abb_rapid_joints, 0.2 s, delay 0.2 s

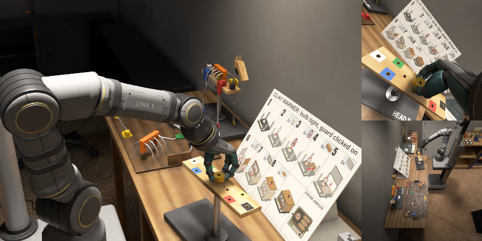R joints 139 23 147 133 -23 34 18, 400 34 207, -5 1 -100, 100 8 -5, 20, tips 13 23 104, 20 54 105, 5 56 105. Torso joints 575. Base. Camera 39 -729 761, 30 85 -44, 94 -33 0
MoveAbsJ [138.7,23.0,147.1,132.9,-23.1,33.8,17.6], vmax, fine, tool0;
g_MoveTo 20.1;
Set_thumb [12.8,22.6,104.4];
Set_index [20.2,54.4,105.2];
Set_middle [5.4,56.2,104.9];
Set_torso [575.5];
Set_base [0.0,0.0,0.0];

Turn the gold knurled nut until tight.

MoveAbsJ [123.2,13.5,146.3,125.6,-46.8,60.1,87.7], vmax, fine, tool0;
g_MoveTo 6.4;
Set_thumb [12.9,32.9,101.4];
Set_index [19.4,49.3,103.7];
Set_middle [5.2,52.0,103.5];
Set_torso [574.6];
Set_base [-0.1,-0.1,0.0];
